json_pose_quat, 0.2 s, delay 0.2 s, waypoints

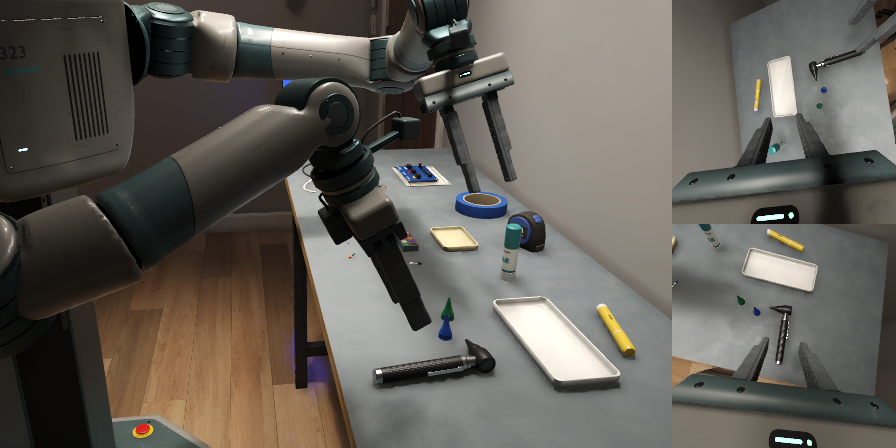R 669 95 110, 28 34 -90, 77 -63 0, 56. L 662 335 206, 42 -4 -91, -66 -69 -28, 44. Camera 976 -477 467, -55 75 -37, 81 59 1
{"right": {"position": [0.669, 0.095, 0.110], "rotation": [0.095, -0.881, -0.417, -0.202], "gripper": 0.056}, "left": {"position": [0.662, 0.335, 0.206], "rotation": [0.066, -0.897, 0.386, -0.207], "gripper": 0.044}}

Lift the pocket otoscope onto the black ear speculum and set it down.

{"right": {"position": [0.665, 0.090, 0.127], "rotation": [0.096, -0.881, -0.418, -0.202]}, "left": {"position": [0.661, 0.335, 0.206]}}
